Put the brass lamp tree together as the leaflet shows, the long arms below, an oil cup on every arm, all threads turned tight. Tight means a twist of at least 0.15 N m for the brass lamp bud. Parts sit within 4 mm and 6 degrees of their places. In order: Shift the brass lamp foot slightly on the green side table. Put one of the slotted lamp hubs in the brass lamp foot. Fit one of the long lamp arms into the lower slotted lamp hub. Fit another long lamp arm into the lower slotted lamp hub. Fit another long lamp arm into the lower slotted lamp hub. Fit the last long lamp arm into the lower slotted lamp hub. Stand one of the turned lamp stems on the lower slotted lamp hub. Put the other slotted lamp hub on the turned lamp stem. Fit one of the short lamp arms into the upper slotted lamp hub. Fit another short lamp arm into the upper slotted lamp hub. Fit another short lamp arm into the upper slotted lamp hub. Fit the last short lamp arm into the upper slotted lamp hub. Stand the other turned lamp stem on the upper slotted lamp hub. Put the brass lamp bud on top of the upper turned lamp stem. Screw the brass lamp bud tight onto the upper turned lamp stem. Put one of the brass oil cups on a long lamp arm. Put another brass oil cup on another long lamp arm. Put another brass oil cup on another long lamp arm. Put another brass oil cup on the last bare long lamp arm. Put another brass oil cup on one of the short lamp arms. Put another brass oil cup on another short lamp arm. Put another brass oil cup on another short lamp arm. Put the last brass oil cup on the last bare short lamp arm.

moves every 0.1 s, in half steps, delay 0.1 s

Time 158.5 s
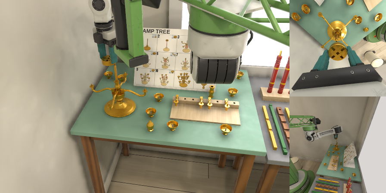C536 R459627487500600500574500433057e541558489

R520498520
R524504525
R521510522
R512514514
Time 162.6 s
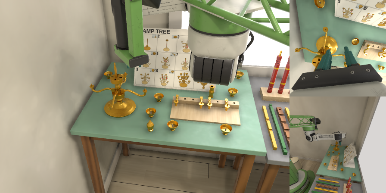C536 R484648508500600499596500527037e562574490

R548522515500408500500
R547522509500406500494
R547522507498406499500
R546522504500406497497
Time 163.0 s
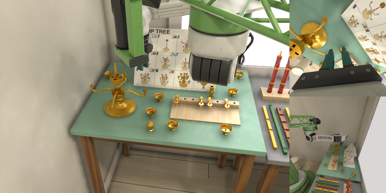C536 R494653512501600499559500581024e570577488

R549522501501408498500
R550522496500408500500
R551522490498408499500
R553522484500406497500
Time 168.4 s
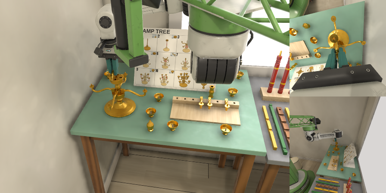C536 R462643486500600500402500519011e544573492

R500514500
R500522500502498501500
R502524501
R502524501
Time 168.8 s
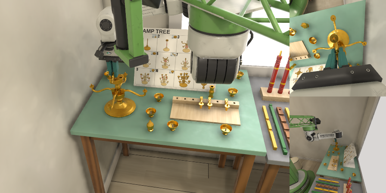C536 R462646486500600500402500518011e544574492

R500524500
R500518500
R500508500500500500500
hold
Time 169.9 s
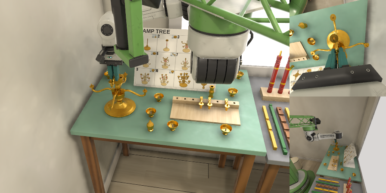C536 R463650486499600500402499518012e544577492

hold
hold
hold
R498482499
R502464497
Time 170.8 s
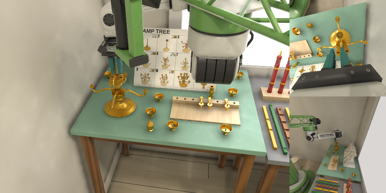C536 R468639483499600500402499518019e548570491

R627520468
R632538481
R630552500
R627556515
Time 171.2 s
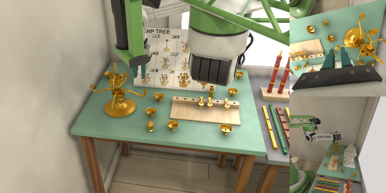C536 R494644478499600501402499518022e572569487

R625558528501500498500
R623556534
R624554537502500497500
R626552534
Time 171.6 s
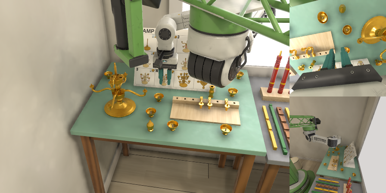C536 R519656483499600502402499518022e596575475

R629548529503500500500
R630544524503500500500
R620550517
R604556513501500498500
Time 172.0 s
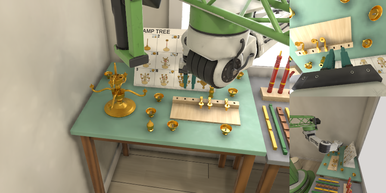C536 R546666489500600503402499518022e615578458

R567556506
R532548503e512534484
R509530501
hold
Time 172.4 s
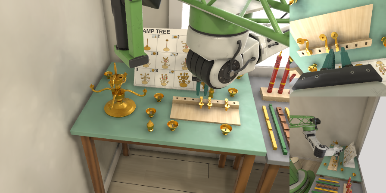C536 R558677490500600503402500518022e622584449

R500500500
hold
hold
R499516502503502500500
R499532502
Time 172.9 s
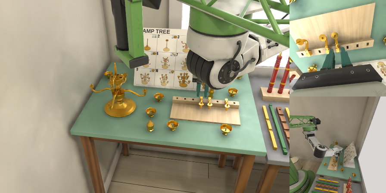C536 R558678490501600504402500518022e622585449

R499536502
R502530501
R502518501
hold
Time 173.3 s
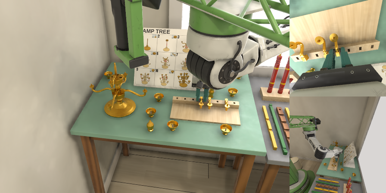C536 R558685491501600505402500519022e621589450

hold
R500498500500500500478
hold
hold
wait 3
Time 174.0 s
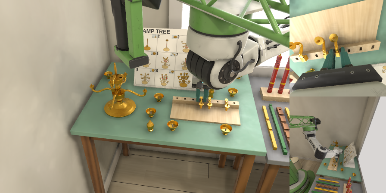C536 R558685491501600505402500519017e621590450

hold
hold
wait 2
R500486497
R500472497
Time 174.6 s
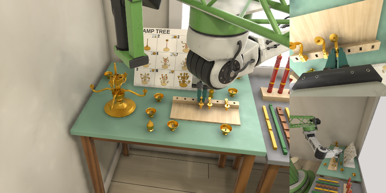C536 R558685491501600505402500519011e621590450

R500460497500504500500
R496454499500510500500
R484442498500520500500
R467430501498534499500
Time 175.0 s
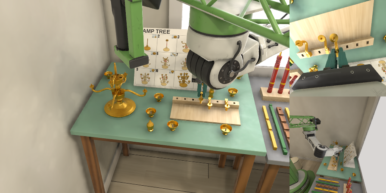C536 R557676490501600505403500523011e622585449

R440428504497552500500e472476539
R418432508499566502500
R407442510500578500500
R406452514500584500500
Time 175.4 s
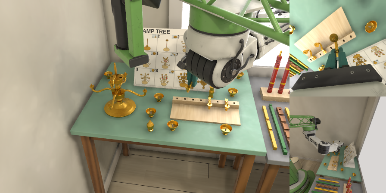C536 R544662492502600503419500559011e617579456

R411460515499586502500
R416464514500588503500
R420468512502588501500
R422470513502588501500
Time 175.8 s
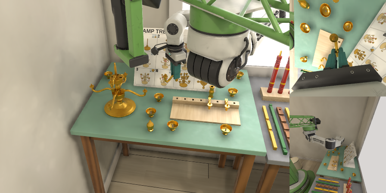C536 R526654494503600501469500595011e603577470

R425472512499586502500
R426472514500586503500
R425474512502588501500
R425474512502588501500
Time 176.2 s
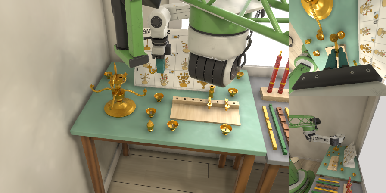C536 R510648497503600499530500595011e590575479

R422472513502586501500
R419470513502586501500
R412470513502588501500
R406470514502588501500e416490524
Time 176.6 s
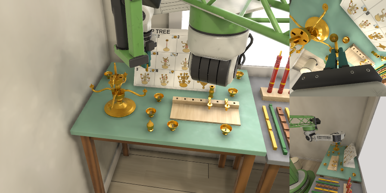C536 R494643500502600498581500559011e575571486

R399470514502584501500
R397474510502578501500
R407492495503568500500
R427510482503554500500
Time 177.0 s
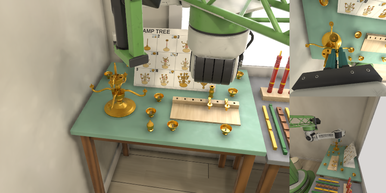C536 R473637503501600498600500505011e556569490

R456524476502536501500
R480528476502520501500
R494520484502508501500
hold
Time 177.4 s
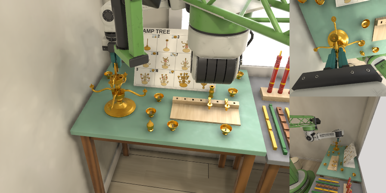C536 R465642498500600499598500482011e546570491

hold
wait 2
R500506500497500500500
R500514500494500501500
R500518500
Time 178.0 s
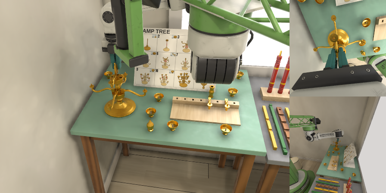C536 R465643498500600499598500481011e546571492

R500516500
R501518498
R501520498
R500520500
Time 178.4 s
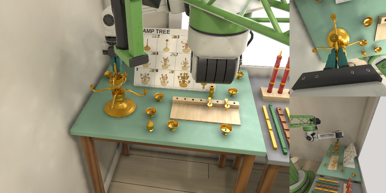C536 R465647498500600497598500481011e546574492

R500514500
R500508500
hold
hold
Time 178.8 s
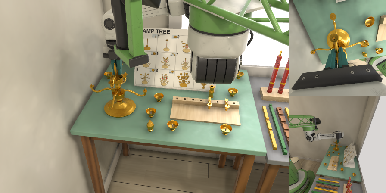C536 R465650498500600497598500481011e546575492

R501500498
R501498498500500500510
R500498500500500500508
hold
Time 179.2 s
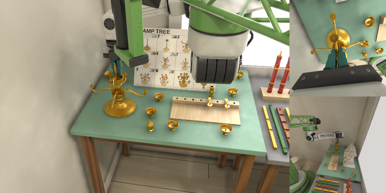C536 R465650498500600497598500481011e546575492

hold
hold
hold
hold
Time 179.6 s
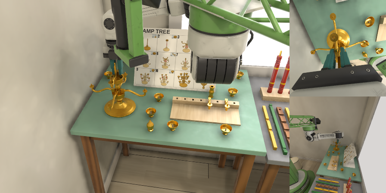C536 R465650498500600497598500481019e546575492

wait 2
R501484498
R504466501
R518452503500498500500
R536450504500492500500
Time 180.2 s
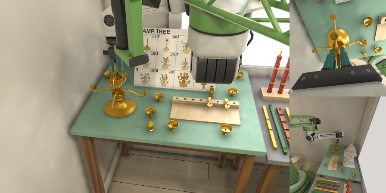C536 R465646498499600497598500482019e546573492

R574472506500484500500
R607498508501476498500
R626522507501468498500
R627530505500460497512
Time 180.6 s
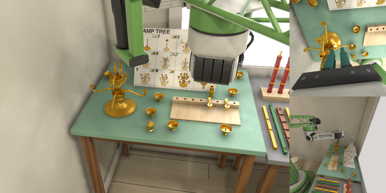C536 R483642499500600498600500495019e560569490

R628536503500452497500
R629536502501442498500
R630534497501434498500
R628534493501428498500
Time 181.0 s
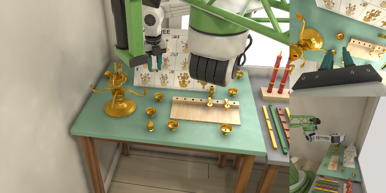C536 R509649500502600499595499532031e584572482

R627532485501424498500
R626532475501422498500
R621532461501426498500
R617532451501434498500
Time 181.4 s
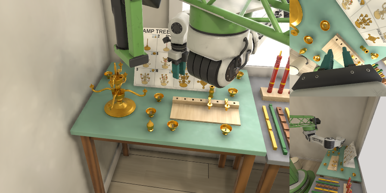C536 R535656496502600502565497576031e605574468

R610534439503444500500
R602540433502452501500e576510390
R587550434500462500500e561520401
R568556443498472499500
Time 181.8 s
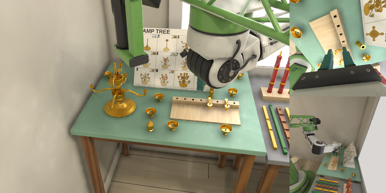C536 R558664483501600504531496595031e623575446

R540554465500482500500
R519546484500490500500
R505528496
hold
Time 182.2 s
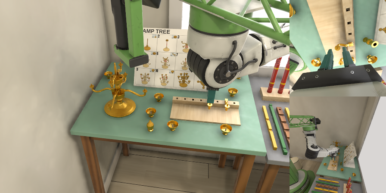C536 R565674476500600504520496598031e629580435

R500500500
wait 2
R500516500
R500532500
R500538500
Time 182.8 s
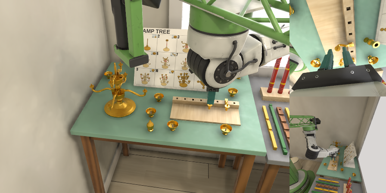C536 R565676476501600504520496598031e629582436

R500530500
R501518498
R500506500
hold
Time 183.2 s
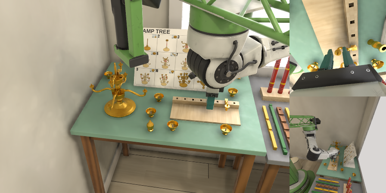C536 R565682476501600504520496598031e628586437

R500498500501498498469
hold
R500500500500500500500
R500500500
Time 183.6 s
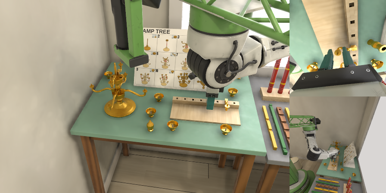C536 R565682477501600504519495598031e628586437

hold
hold
hold
hold
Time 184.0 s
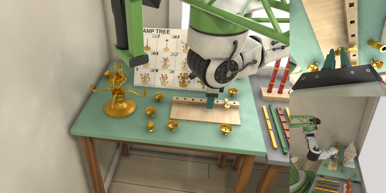C536 R565683477501600504520496598020e628586437

R500486500
R498470499
R498456499500498500500
R494448501500494500500
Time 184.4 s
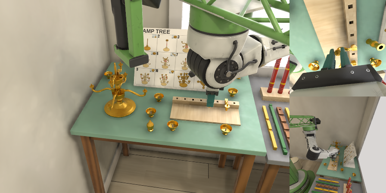C536 R565679476501600504520496598020e628584437

R475436507500486500500
R452426512500476500500
R422424520498462499500
R399428524497450500500
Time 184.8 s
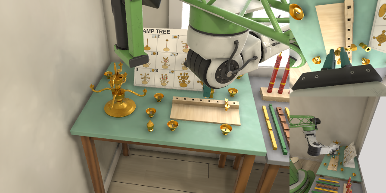C536 R558665478501600504507496600020e626575440

R384436525497438500500e434478595
R380440520499428502500
R378444516498418499500
R377444513498414499500
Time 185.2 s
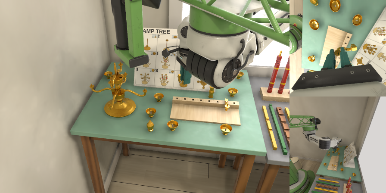C536 R534652483499600502461497592020e613569458

R377446510498414499500
R377446510498418499500
R376448512500426500500
R376454512500436500500
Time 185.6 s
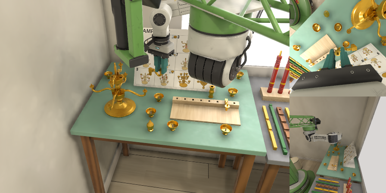C536 R509641485500600500415499553020e592565476

R384472510500450500500
R399494511500464500500
R427516509500478500500
R454526506500488500500
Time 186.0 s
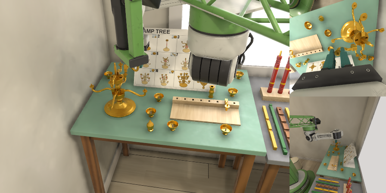C536 R486636488500600500403500522020e570565486

R479520505502494501500
hold
hold
hold
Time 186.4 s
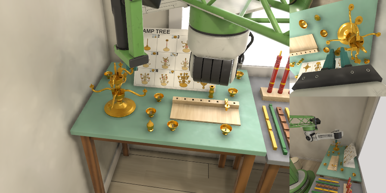C536 R482640489500600500402500518020e563568489

hold
R500508500
R500518500502500501500
R500516500
hold
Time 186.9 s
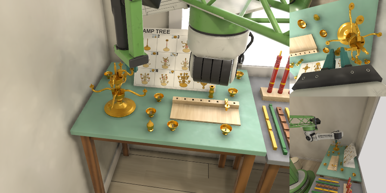C536 R482642489500600501402499518020e564569489

hold
hold
R500504497
R500510497
R501516498
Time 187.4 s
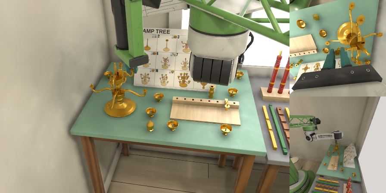C536 R482643489499600501402499518020e564569489

R500516500
R500514500
R500512500
R500508500
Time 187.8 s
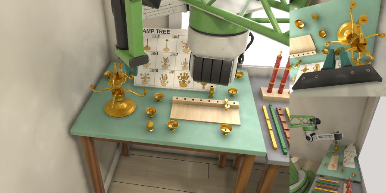C536 R482647489500600501402499518020e563571489

hold
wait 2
R500500500501500498510
R500498500501500498509
hold
